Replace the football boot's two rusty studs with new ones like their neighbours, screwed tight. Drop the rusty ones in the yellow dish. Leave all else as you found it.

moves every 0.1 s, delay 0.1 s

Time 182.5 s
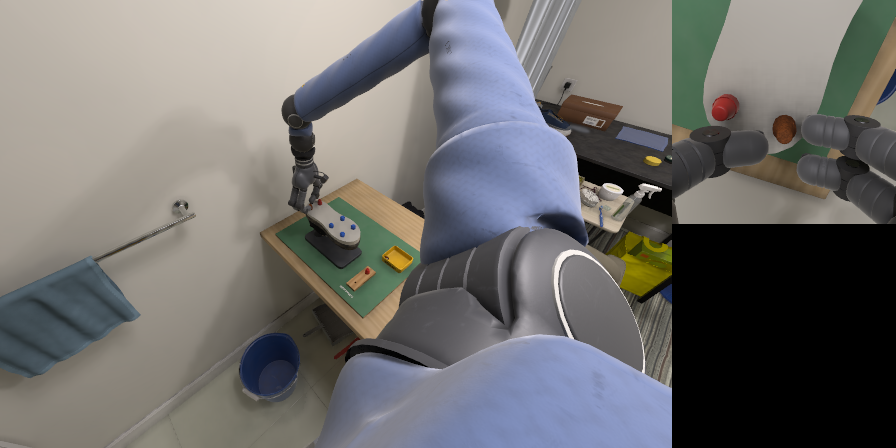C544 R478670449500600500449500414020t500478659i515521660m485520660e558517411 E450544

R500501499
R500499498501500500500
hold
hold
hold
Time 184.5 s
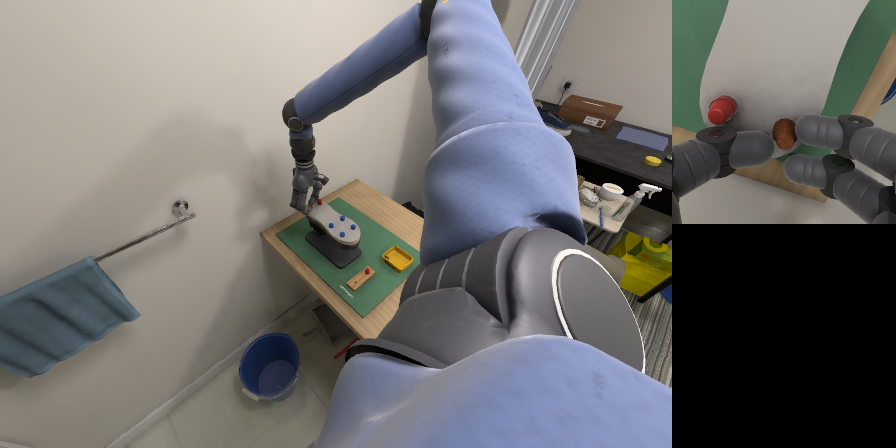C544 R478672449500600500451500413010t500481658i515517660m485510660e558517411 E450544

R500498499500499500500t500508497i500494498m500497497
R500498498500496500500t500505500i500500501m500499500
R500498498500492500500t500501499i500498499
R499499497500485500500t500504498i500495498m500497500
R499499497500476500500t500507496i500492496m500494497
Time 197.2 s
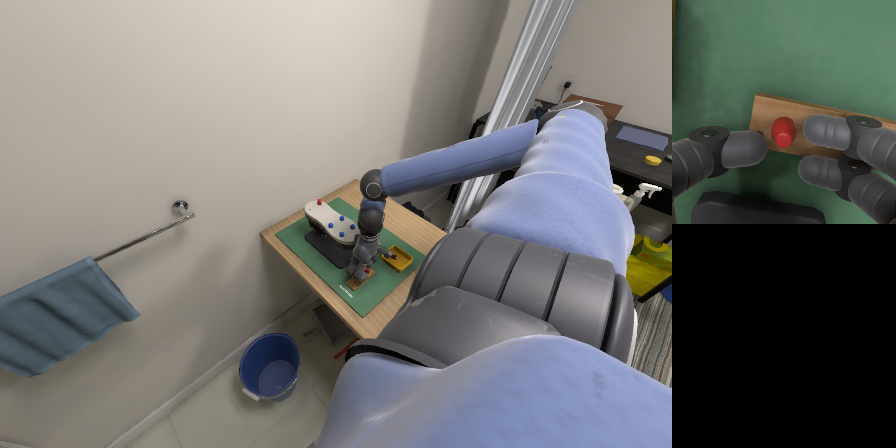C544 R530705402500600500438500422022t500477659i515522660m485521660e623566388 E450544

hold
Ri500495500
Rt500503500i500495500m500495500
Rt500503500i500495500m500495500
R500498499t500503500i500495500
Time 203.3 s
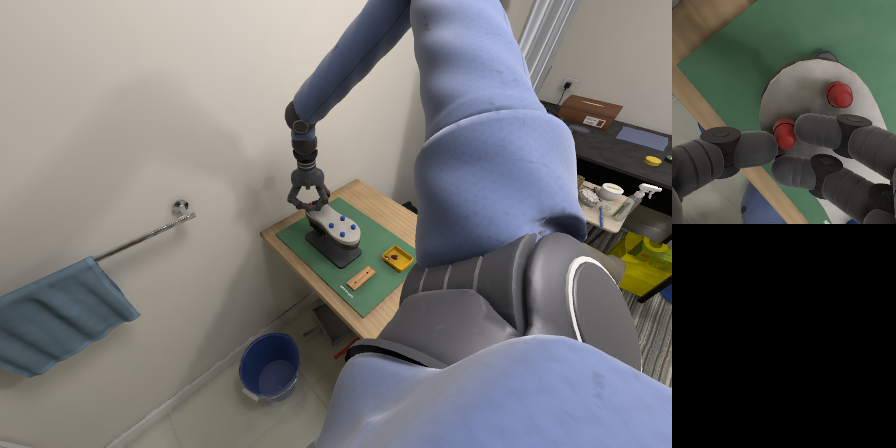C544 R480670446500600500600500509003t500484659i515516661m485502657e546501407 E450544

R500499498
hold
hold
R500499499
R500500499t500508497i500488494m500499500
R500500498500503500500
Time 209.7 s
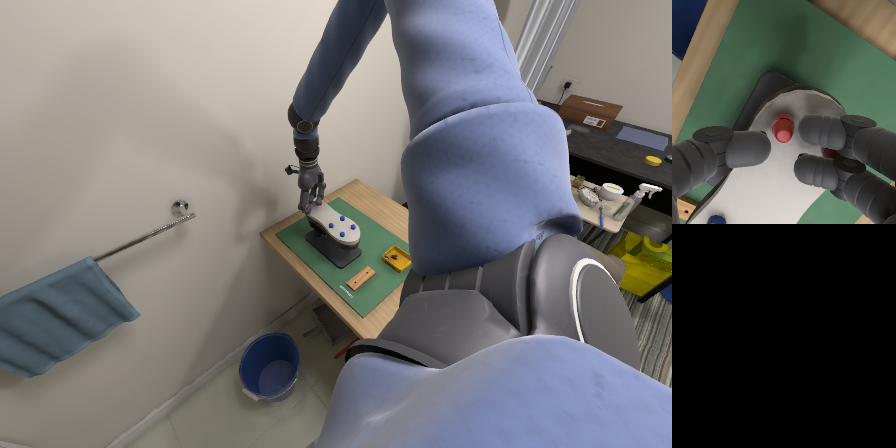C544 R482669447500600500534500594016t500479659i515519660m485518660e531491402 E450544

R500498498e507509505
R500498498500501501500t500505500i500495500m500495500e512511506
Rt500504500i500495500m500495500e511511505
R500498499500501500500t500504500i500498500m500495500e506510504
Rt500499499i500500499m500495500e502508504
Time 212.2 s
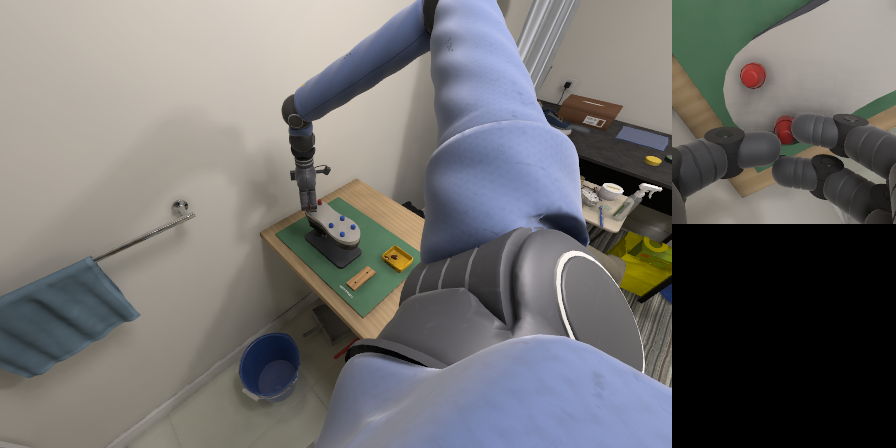C544 R478669448500600500509500400000t500486659i515514661m485503656e559516411 E450544

R499499501500550500500
R500499501500550500500
R500499501500550500500
R501499501500550500500e508517502
R501498500501549500500
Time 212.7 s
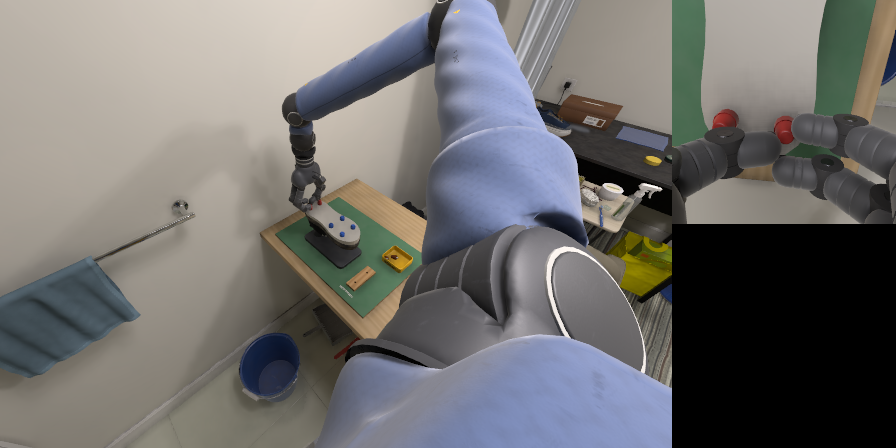C544 R479669449501600499424500435000t500486659i515514661m485503656e563523412 E450544

R502499500501549500500
R502499500501549500500
R502498499500548500500e507514501
R502499499500548501500
R502499499500547500500t500510494i500487493m500499500
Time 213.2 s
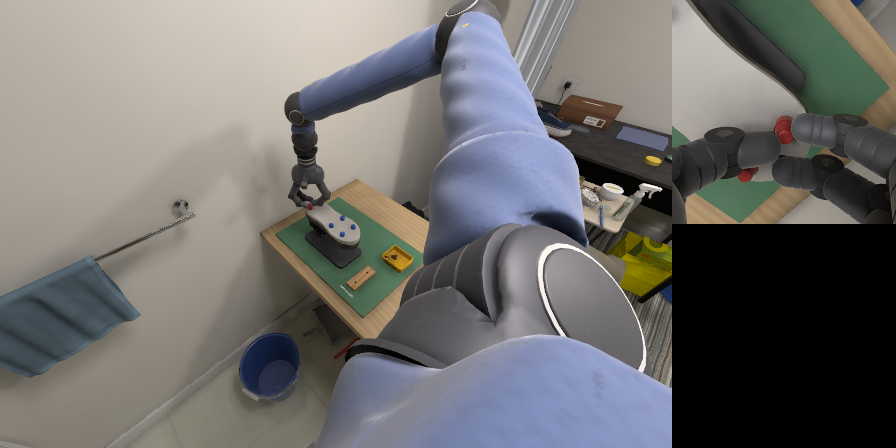C544 R480669450500600500402500522000t500486659i515514661m485503656e569530412 E450544

R502499498500547500500
R502498498501548500500
R502498497501546500500e499499500
R502499497500539500500e492488500
R501499498500530500500e489484500
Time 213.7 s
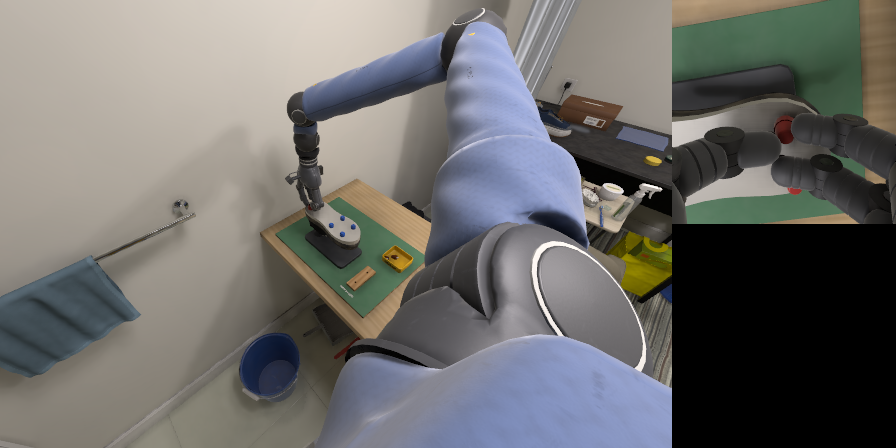C544 R481669449500600500456500590000t500486659i515514662m485502656e572532412 E450544

R501499499500516500500
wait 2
Rt500506496i500492496
Rt500502499i500498499
Rt500499500i500501500m500501500
Rt500497500i500503500m500503500
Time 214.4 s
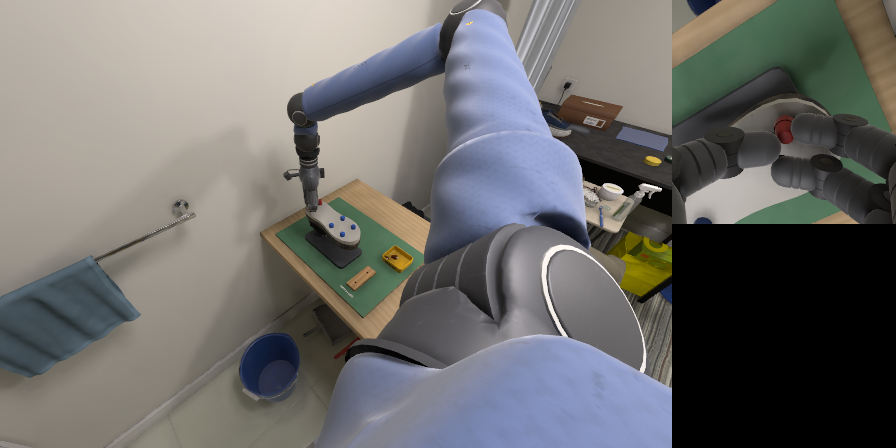C544 R481669448500600500483500598000t500486659i515514662m485502656e570528412 E450544

Rt500496500i500504500m500504500
Rt500495500i500506500m500508501
Ri500503499m500512502
Rm500511503
Rt500499499
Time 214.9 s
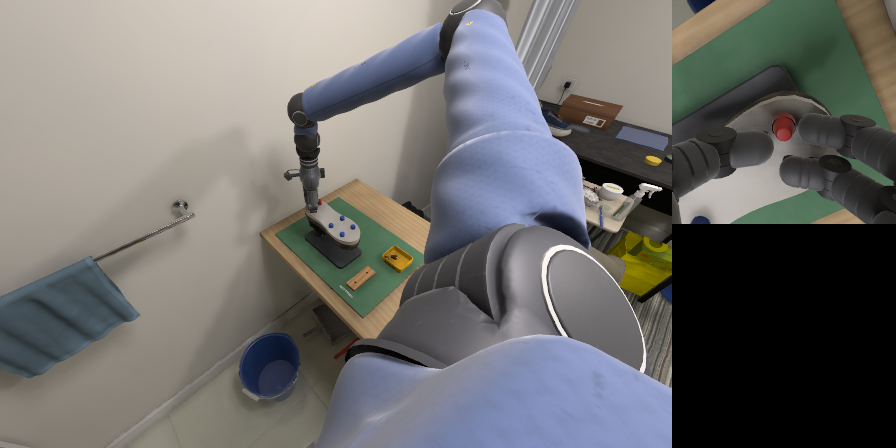C544 R482669448500600500482500598011t500481659i515519661m485510657e569528411 E450544

R500498498m500504502
hold
hold
R500498499500496500500e492496501
R500497500500483500500e490489500
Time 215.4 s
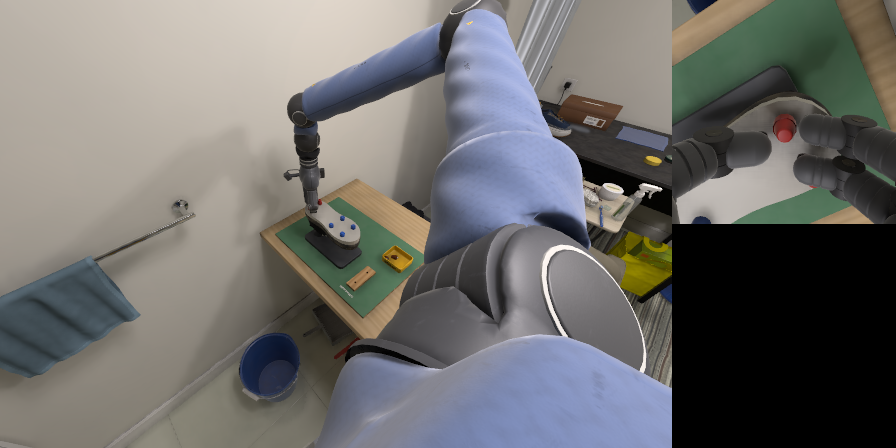C544 R482669448500600500482500598016t500480658i515519661m485518660e569528411 E450544

R499496500500470500500i500499499
R499496500500460500500
R499497501500454500500
R498498501500452500500
R497499500501451500500
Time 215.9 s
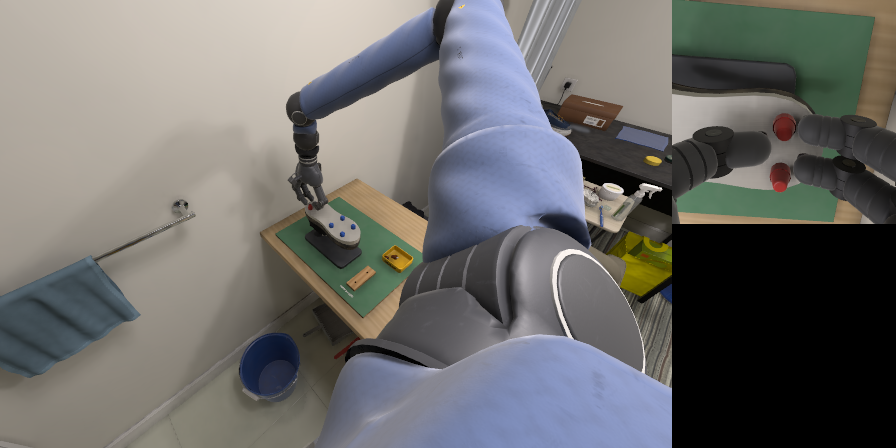C544 R481668449500600499424500565016t500480658i515518660m485518660e565520411 E450544

R497498500501450500500m500501500e486490500
R497497499500450500500
R497498498500451500500
R497499498500451500500
R497498498500450500500
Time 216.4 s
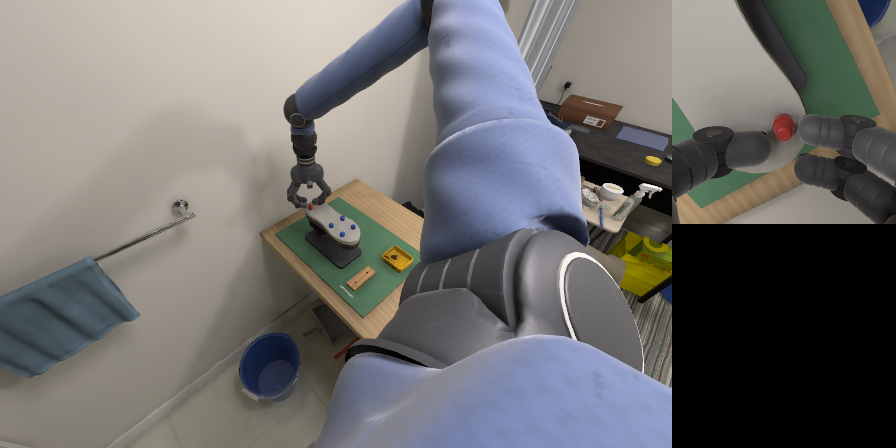C544 R479669450500600500403500476016t500480658i515518660m485519660e557513410 E450544

R497498497500449500500
R498498496500449500500
R498498496500448500500
R498498496500448500500
R499498495500448500500
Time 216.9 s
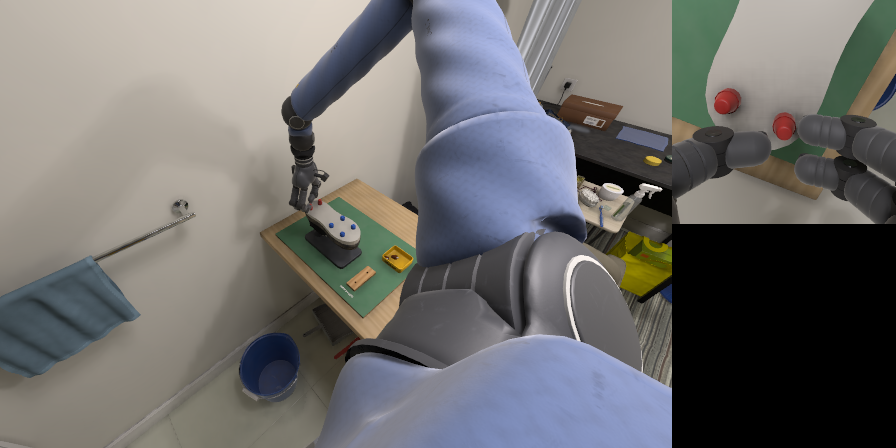C544 R478669449500600500466500406016t500480658i515518660m485519660e547503408 E450544

R500498495500448501500
R501498495500448501500
R502498495500448500500
R502498496501448500500
R502498496501448500500
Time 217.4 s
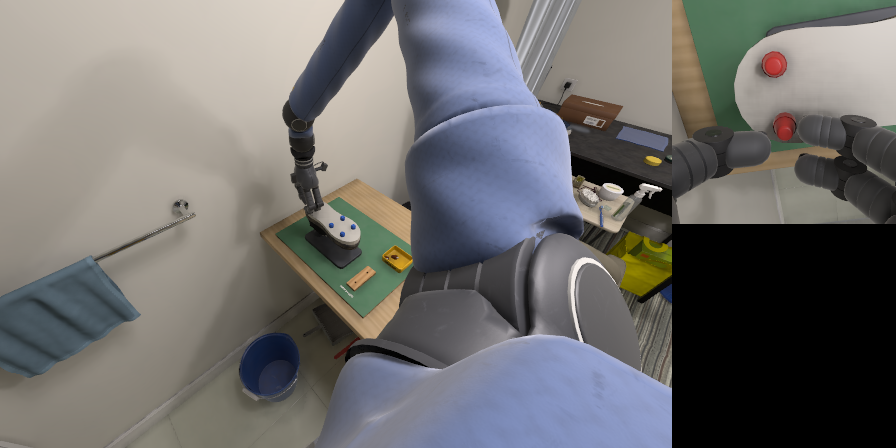C544 R478668447500600500560500420016t500480658i515518660m485519660e535494404 E450544

R503498496500448500500
R504498497500449500500
R504498498500449500500
R504498499500449500500
R503498499500451500500
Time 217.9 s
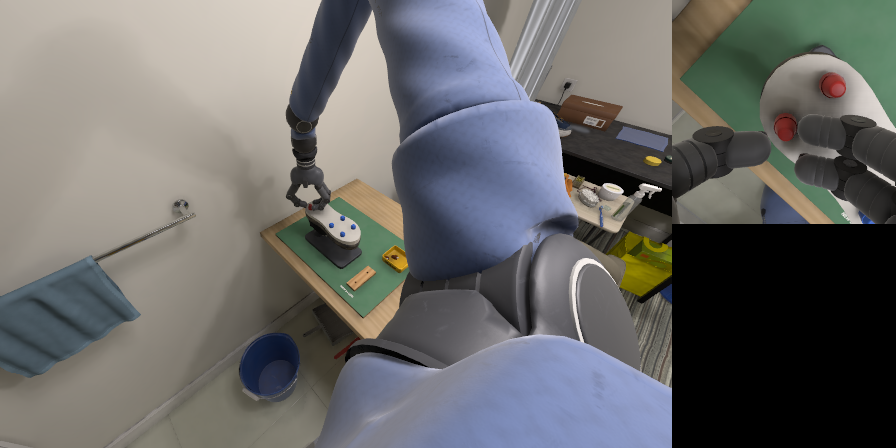C544 R480668446500600500600500505016t500480658i515518660m485519660e522487400 E450544

R503498500500452500500e486502499
R503498500500453500500e498505503
R503499501500453500500e502507504
R503500501500458500500e510510507
R501500500500465500500e518513510
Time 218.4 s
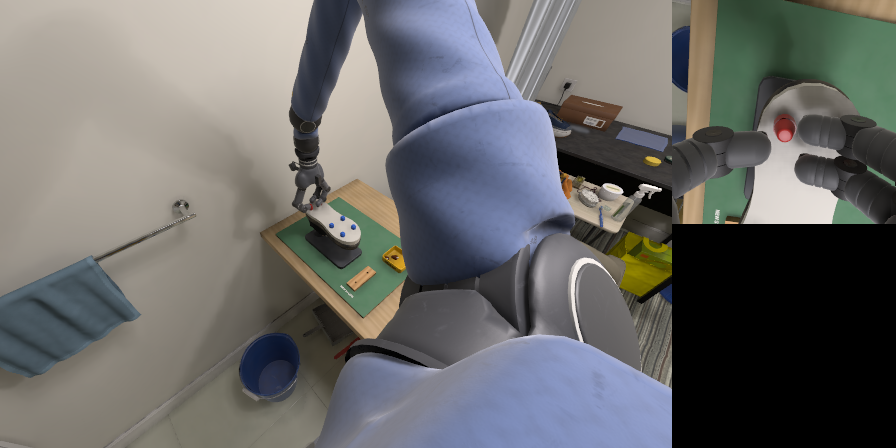C544 R482669447500600500558500582016t500480658i515518660m485519660e516485398 E450544

R500499500500478500500e514511508
hold
R500498498
hold
Rt500503500i500497500m500497500
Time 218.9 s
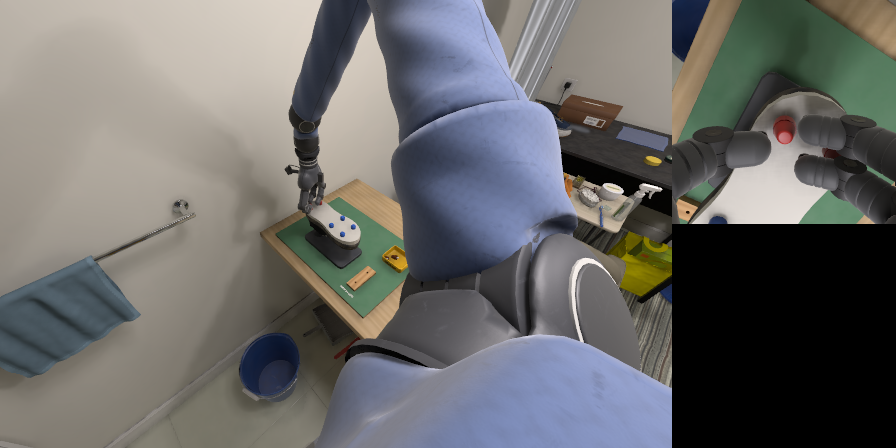C544 R482669447500600500534500594016t500480658i515518660m485519660e522487399 E450544

Rt500505500i500495500m500496500e504507504
Rm500496500e510509506
Rt500504500i500495500m500496500
R500498498500501500500t500503500i500495500m500496500
R500498498t500498500i500500501m500496500
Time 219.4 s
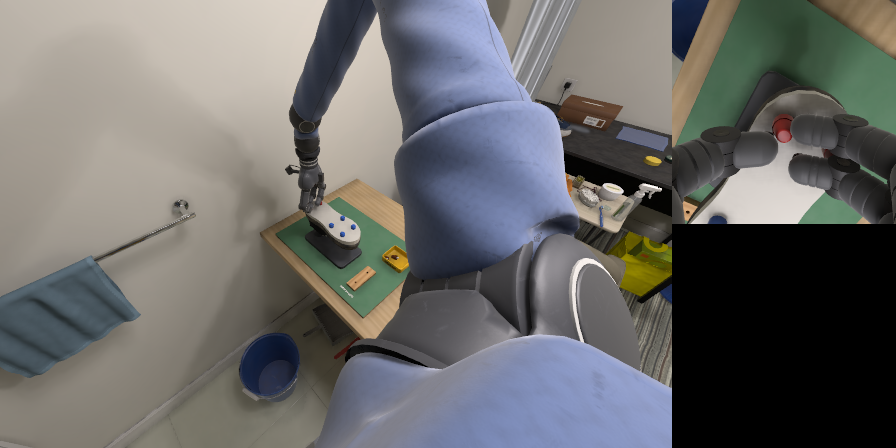C544 R482669447500600500535500594007t500484659i515514660m485514660e524488400 E450544

R500499498500501500500t500498500m500496501
R500499498501504500500m500496501
R500498498501508500500t500501500i500498499m500500499
R500498497500516500500t500505498i500495498m500498498
R500498497500525500500t500509496i500493496m500496497
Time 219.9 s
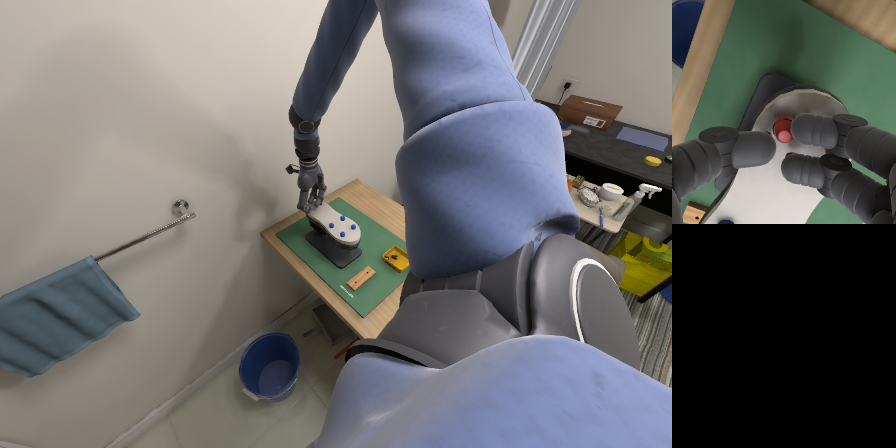C544 R482669447500600500544500590006t500483659i515514661m485509660e526488401 E450544

R499498496500537500500t500509495i500492495m500495497
R498498496500547500500t500509495i500490495m500495497
R498498497500551500500m500497499
R497498497500551500500t500509495i500489495
R497499498500552500500m500499500
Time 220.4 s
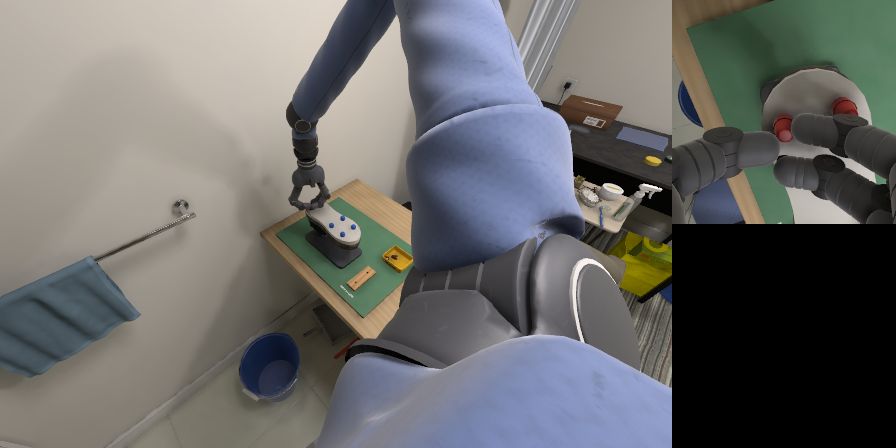C544 R481669446500600500595500531001t500486659i515514661m485504656e536493404 E450544

R497499498500552500500m500499500
R497499499501552500500
R497499499501552500500
R498499500500551501500t500510494i500488494m500499500
R498499500500552501500
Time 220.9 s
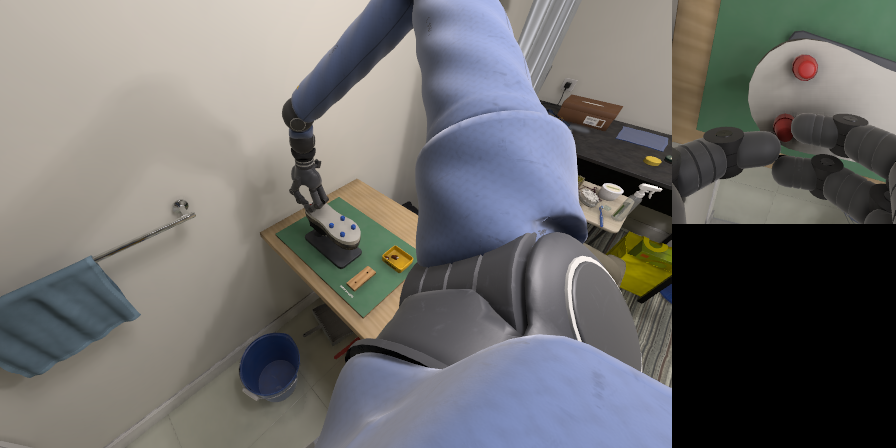C544 R479669446500600500578500438000t500486659i515514661m485503656e547502407 E450544

R499499501500552500500
R499499501500551500500
R500499501500550500500e513521505
R500499501500550500500
R501499501500550500500
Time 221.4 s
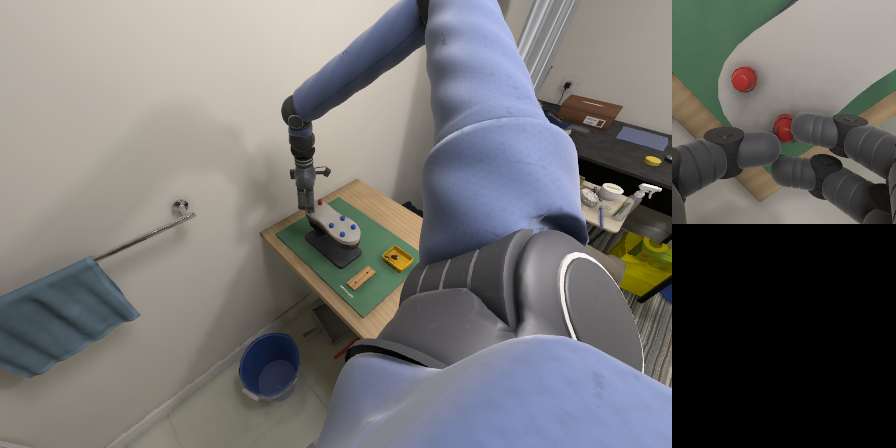C544 R478669448500600500493500400000t500486659i515514662m485502656e555512410 E450544

R501499501500550500500
R502498500500549500500e511518503
R502498500501549500500
R503499500501550500500
R503499499500549500500
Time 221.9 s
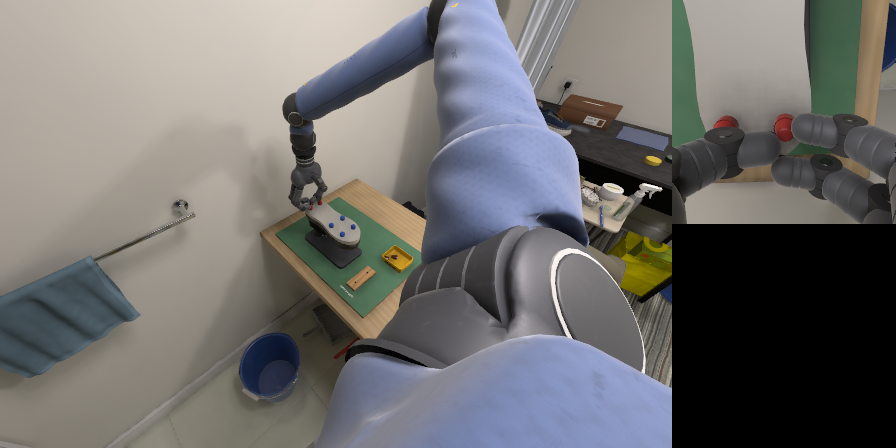C544 R479669449500600500415500447000t500486659i515514662m485502656e562520411 E450544

R503499499500550500500e510517502
R503499498500550500500
R503498498500549500500
R503498497500548500500
R503498497501548500500e506514501
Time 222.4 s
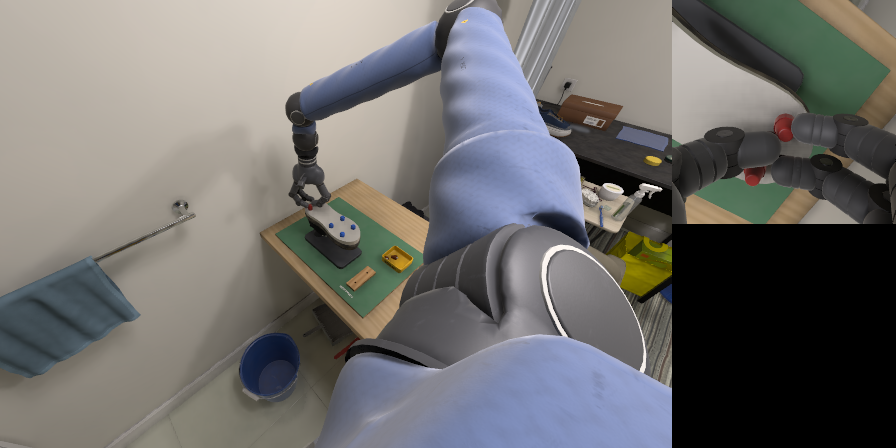C544 R480669450500600500407500538000t500486659i515514662m485502656e567527412 E450544

R502498496500548500500
R502498496500547500500
R502499496500543500500e498503501
R501499496500536500500e492490500
R501498497500524500500e490487500
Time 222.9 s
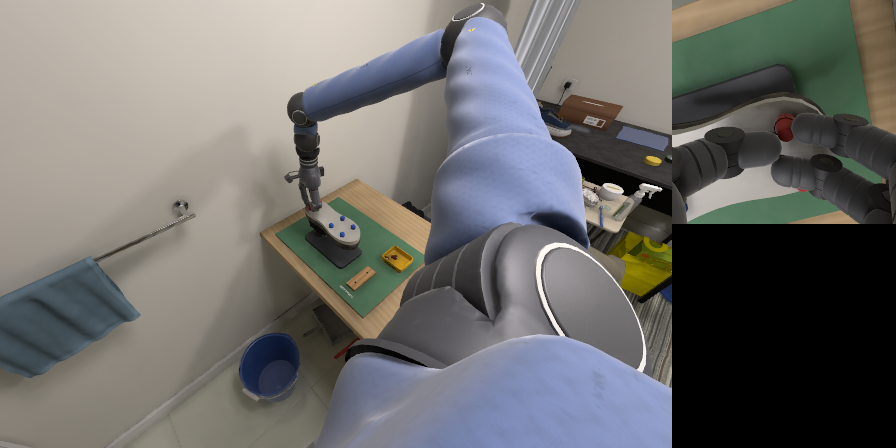C544 R481669448500600500468500595000t500486659i515514662m485502656e571531412 E450544

R500498498500510500500
hold
R501498499500500500500t500510494i500486493m500499500
Ri500487494
Rt500505497i500494497
Rt500500499i500501500m500501500
Rt500498500i500502500m500502500
Rt500497500i500504500m500504500
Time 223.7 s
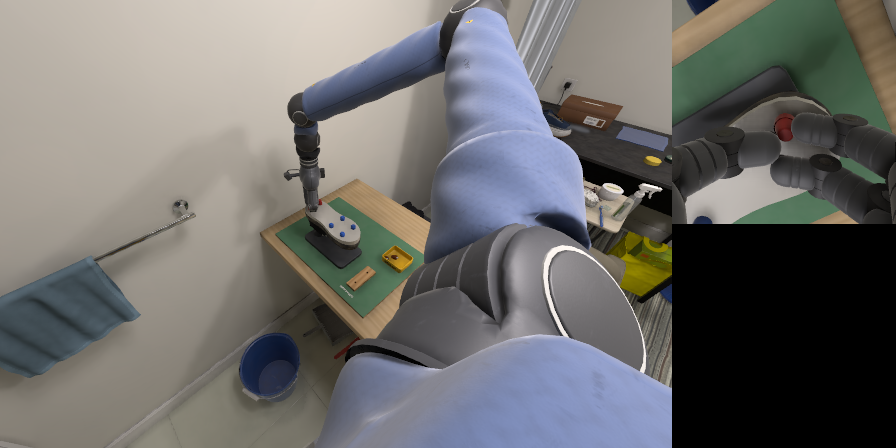C544 R482669448500600500483500598000t500486659i515514662m485502657e570527411 E450544

Rt500495500i500505500m500505500
Rt500494500i500505499m500513502
Rt500496500i500502499m500512503
Ri500500499m500510503
Ri500499499
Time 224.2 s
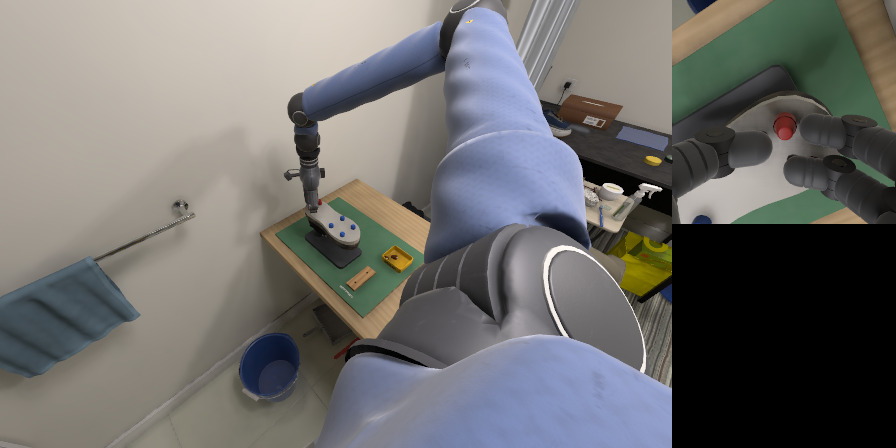C544 R482669448500600500483500598014t500480659i515520661m485513658e569527411 E450544

Rt500500499
hold
hold
R500498499500491500500m500501500e491490500
R499497500500477500500e484483500
R498495501501465500500
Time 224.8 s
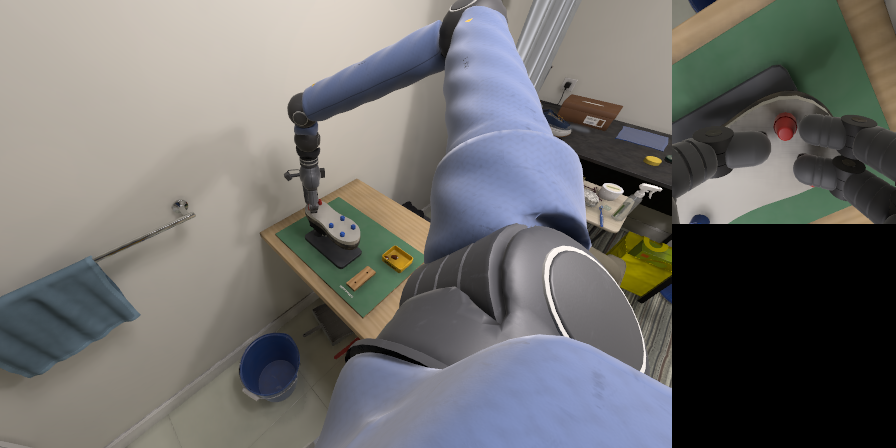C544 R482669448500600500477500597016t500480658i515519660m485518660e568525411 E450544

R498497501501457500500
R499498501500453500500
R498498501500452500500
R497498500500451500500
R497498499500450500500
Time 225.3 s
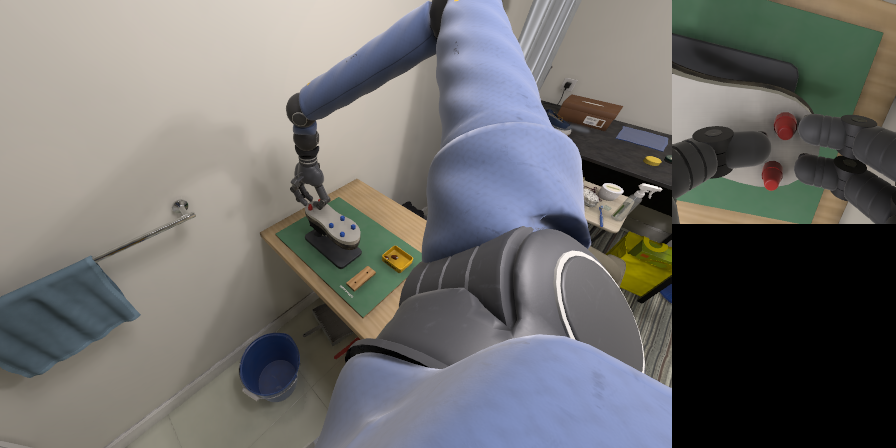C544 R481668450500600500414500552017t500480658i515519660m485519660e562516410 E450544

R497498499500450500500
R497498498500450500500
R497498497500449500500
R497498497501450500500
R497498497501455500500
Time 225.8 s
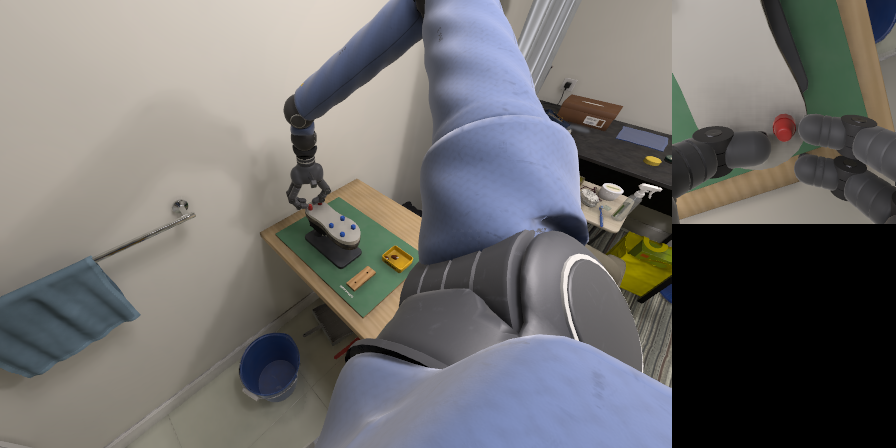C544 R479669449500600500405500468017t500480658i515519660m485519660e552508409 E450544

R498498497500458500500
R499498496500456500500e487495499
R499498496500452500500e486494498
R500498495500449500500
R499498495500448500500
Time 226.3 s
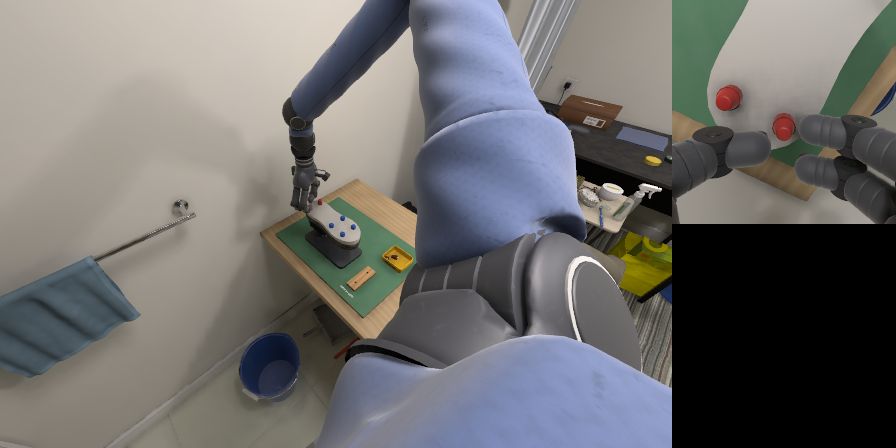C544 R478668448500600500473500404017t500480658i515519660m485519660e544500407 E450544

R500498495500448500500
R501498495500448500500
R502498496500449500500
R503498496500449500500
R503498496500448500500
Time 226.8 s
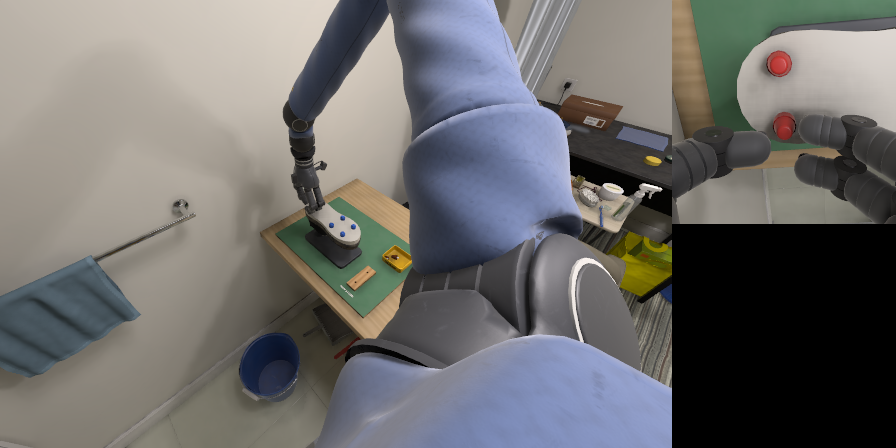C544 R479668447500600500565500424017t500480658i515519660m485519660e531492403 E450544

R503498497500448501500e471491493
R503498498500448501500
R503498499500449500500
R504498499501451500500e486501498
R504498500501452500500e499505502
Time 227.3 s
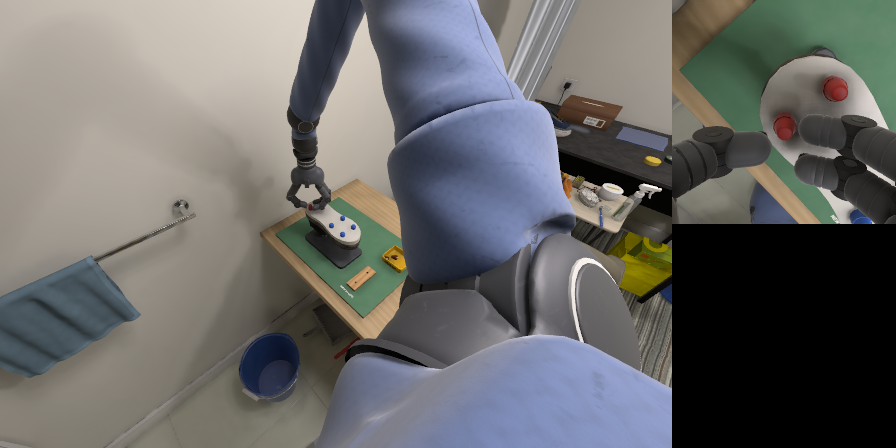C544 R480669446500600500600500503017t500480658i515519660m485519660e516485398 E450544

R504499500500452500500e502506504
R503499501500453500500e500507504
R501499501500457500500e508509506
R501500500500463500500e517512509
R501499500500477500500e515512509
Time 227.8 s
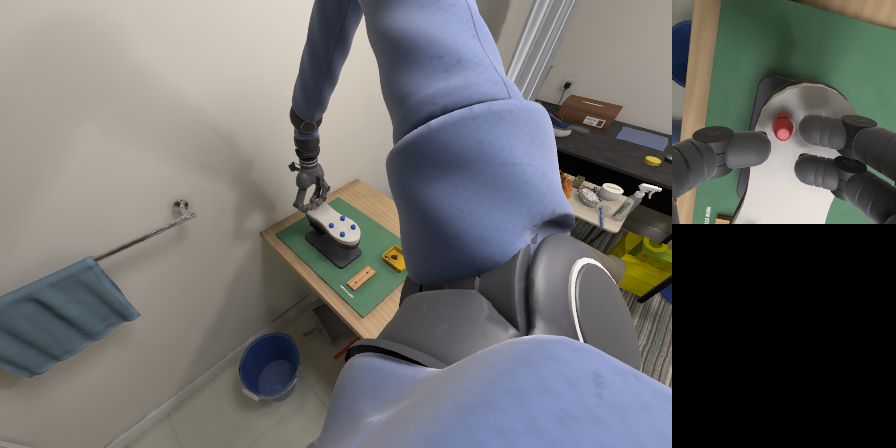C544 R482669447500600500553500585017t500480658i515519660m485519660e518485398 E450544

hold
R499498498500499500500
hold
hold
hold
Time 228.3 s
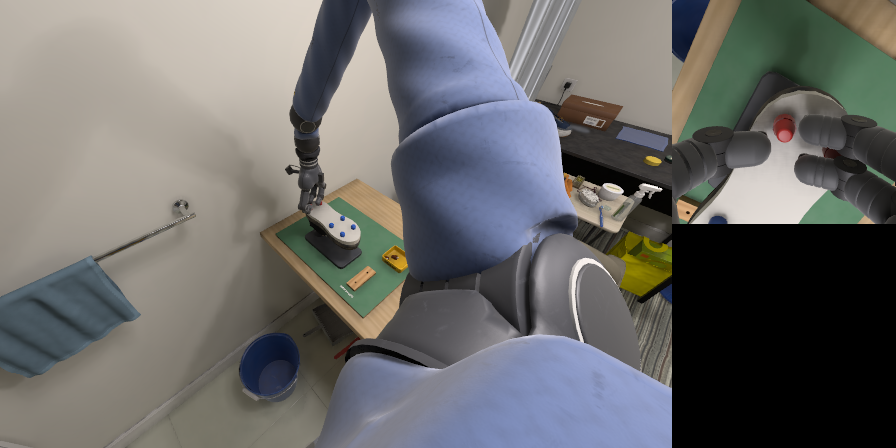C544 R482669447500600500534500594016t500480658i515519660m485518660e521487399 E450544

Rt500505500i500495499m500495500e505508505
Re509509506
Ri500495500
R500498498501501500500t500503500i500495500m500495500
R500498498t500503500i500495500
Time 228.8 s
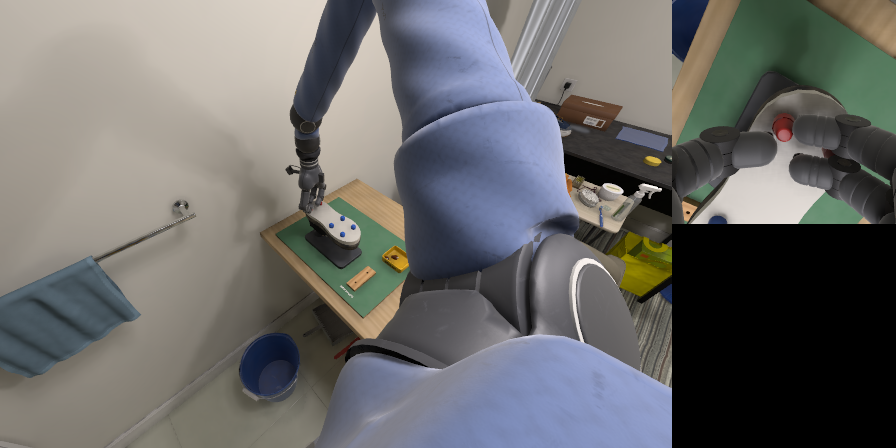C544 R482669447500600500535500594008t500484658i515514660m485514660e524488400 E450544

R500498498500501500500t500498500i500499500m500495500
R500498498500504500500i500500499m500495500
R500499498500508500500t500501499i500497499m500499500
R500499498500517500500t500506497i500495497m500498498
R499498497500527500500t500509496i500492496m500497497
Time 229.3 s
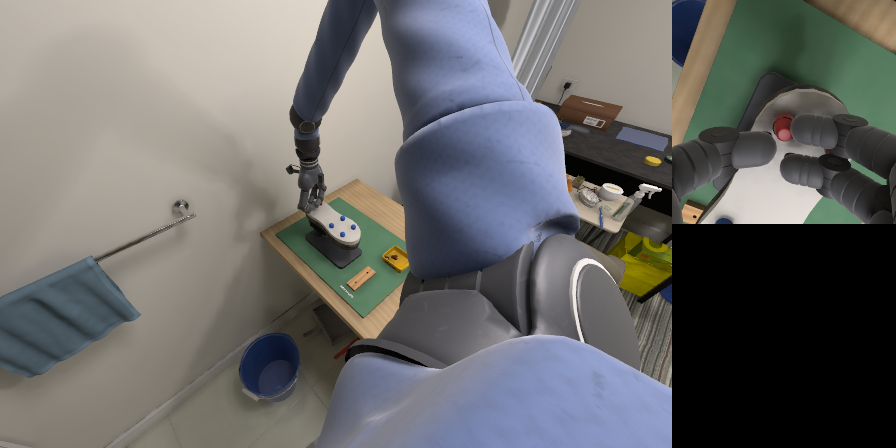C544 R482669447500600500541500591005t500483658i515514660m485508660e525488401 E450544

R499498496500538500500t500509496i500492496m500496497
R498498496500547500500t500509495i500491496
R498498497500551500500t500509495i500490495m500497499
R497499497500551500500t500509495i500489495
R497499498500552500500
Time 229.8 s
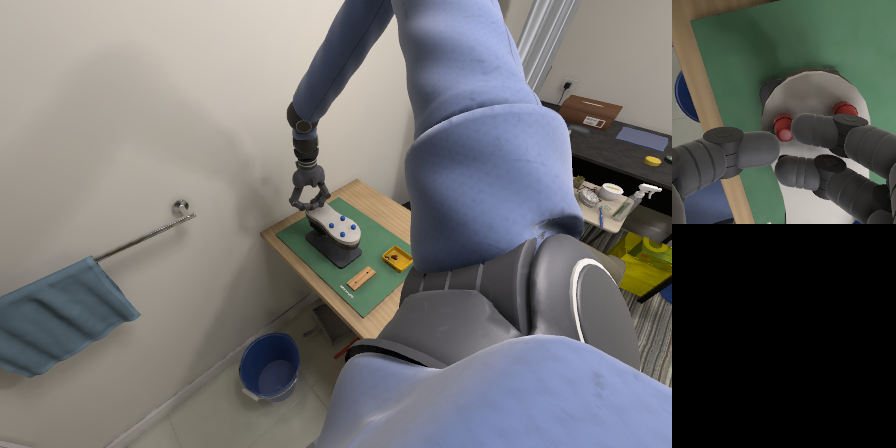C544 R481669446500600500592500539001t500486659i515514661m485504657e536493404 E450544

R497499498500552500500
R497499499500552500500
R497499500500552500500
R498499500501552500500e518523507
R498499501501552500500
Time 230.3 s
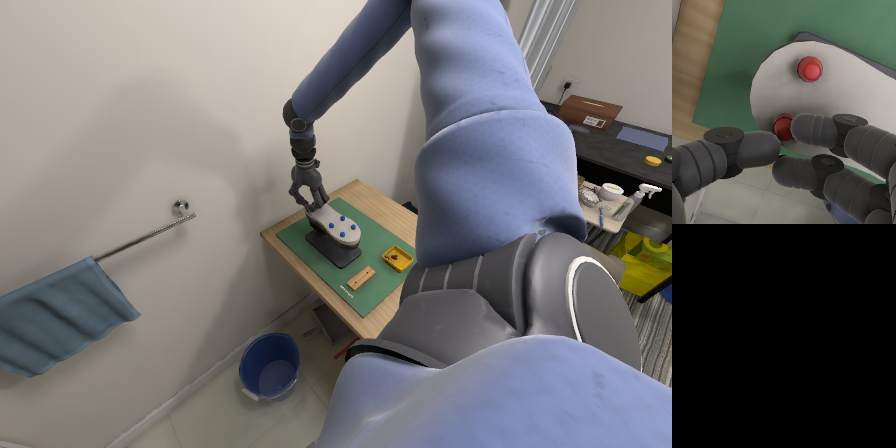C544 R479669446500600500583500444000t500486659i515514661m485503656e547502408 E450544

R499499501500552501500
R499499501500551501500
R500499501500550500500
R501499501500549500500
R501499501500549500500
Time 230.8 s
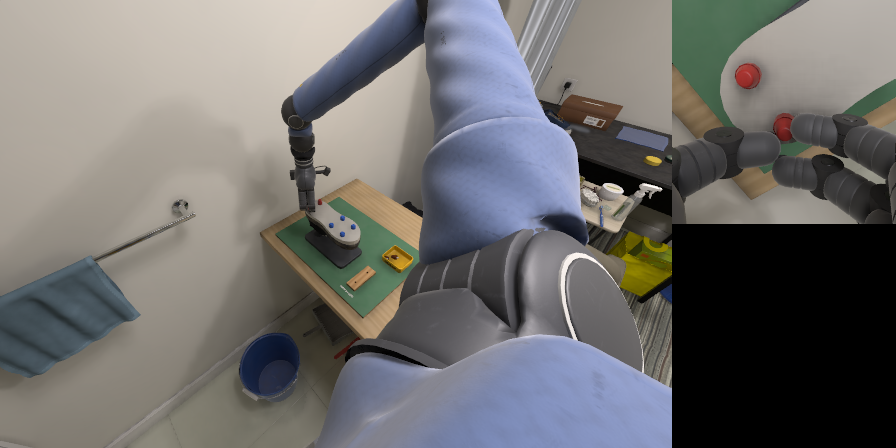C544 R478669448500600500500500400000t500486659i515514661m485503656e555512410 E450544

R502499501500550500500e512520504
R503499501500550500500
R503498500501549500500
R503498500501549500500
R503499499500550500500t500510494i500488494m500499500e510517502
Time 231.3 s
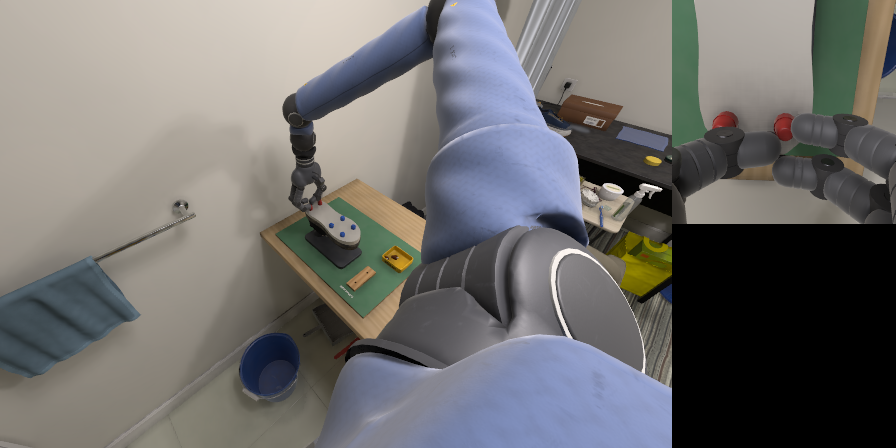C544 R479669449500600500419500441000t500486659i515514661m485503656e562520411 E450544

R503499499500550500500
R504499498500549500500
R503499497501549500500
R503499497501549500500e507514501
R503499497500548500500
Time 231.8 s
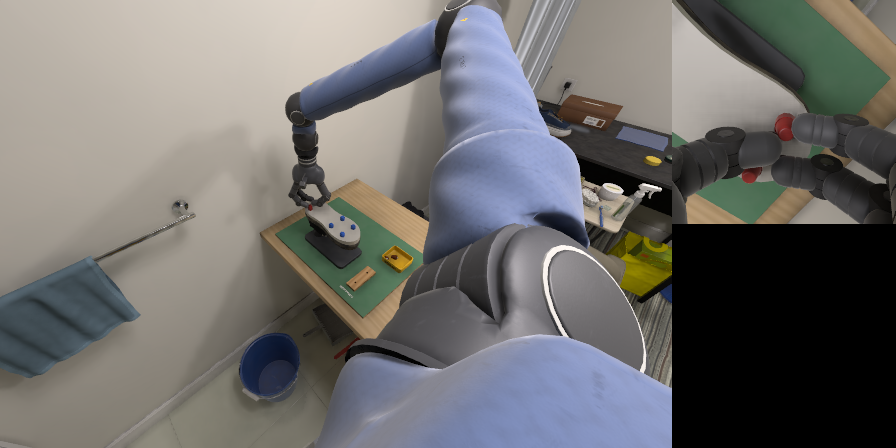C544 R480669450500600500405500531000t500487659i515514662m485502656e567526412 E450544

R503499497500547500500
R502499496500547500500
R501499496500543500500e499504501
R501499497500536500500e493490500
R501499497500523500500e490487500
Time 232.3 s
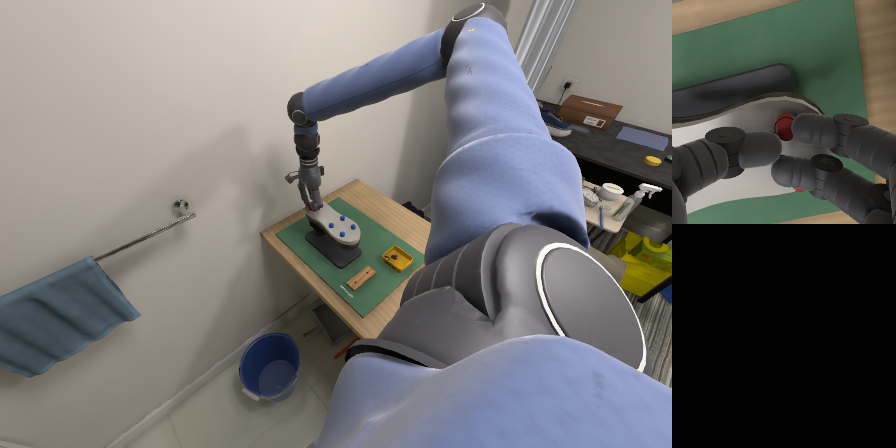C544 R482669449500600500463500593000t500487659i515514662m485502656e571531412 E450544

hold
hold
Rt500508495i500488494
R501499499t500504498i500495498
Rt500499500i500501500
Rt500498500i500502500m500502500
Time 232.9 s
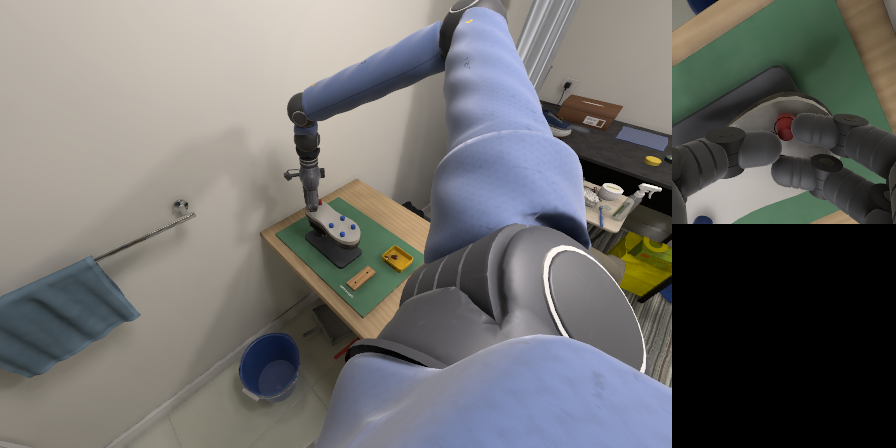C544 R482669448500600500483500598000t500487659i515514662m485502656e569527411 E450544

Rt500497500i500504500m500504500
Rt500494500i500506500m500510501
Ri500504499m500513502
Ri500501499m500511503
Rt500499499
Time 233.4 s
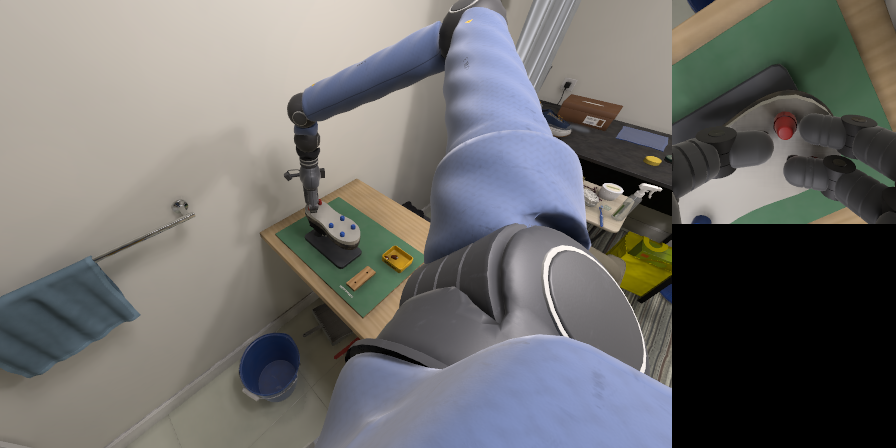C544 R482669448500600500482500598013t500481659i515520661m485513658e569527411 E450544

Rm500504501
Rm500502501
hold
hold
R499497499500490500500e490489500
R499496500500476500500e486480499
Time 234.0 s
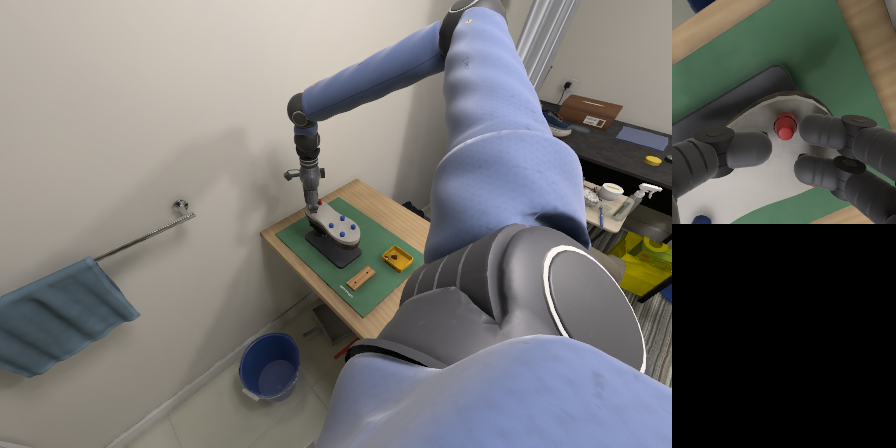C544 R482669448500600500480500598016t500480658i515519661m485518660e569527411 E450544

R498495501501464500500
R499497501500456500500
R499498501500453500500
R498498501500451500500
R497498500500450500500
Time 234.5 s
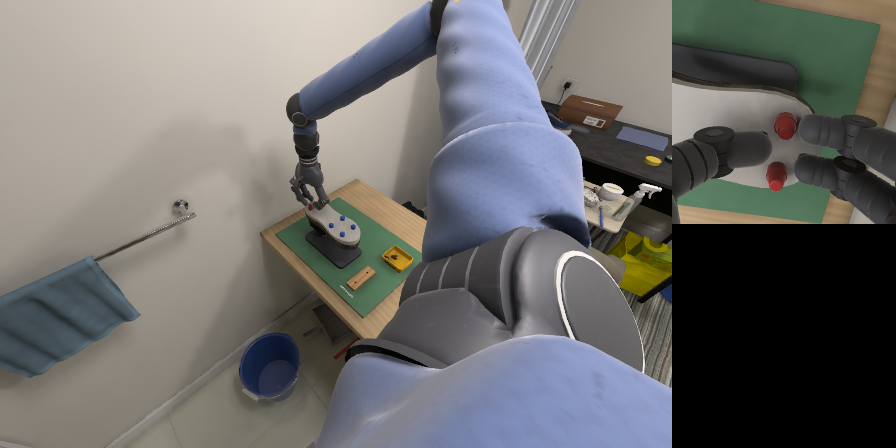C544 R481668449500600500418500558016t500480658i515519661m485518660e563517411 E450544

R496498499500451500500
R497498499500451500500
R497498498500449500500
R497498497500448500500
R497498497501451500500
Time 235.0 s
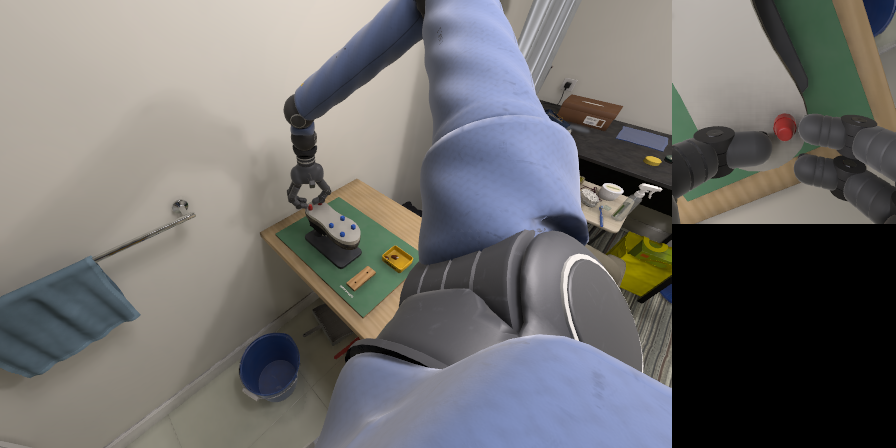C544 R479669449500600500406500466016t500480658i515519661m485518660e553509409 E450544

R497498497501456500500
R498498497500459500500e487495499
R499498496500456500500e489498500
R500498496500451500500
R499498495500449500500
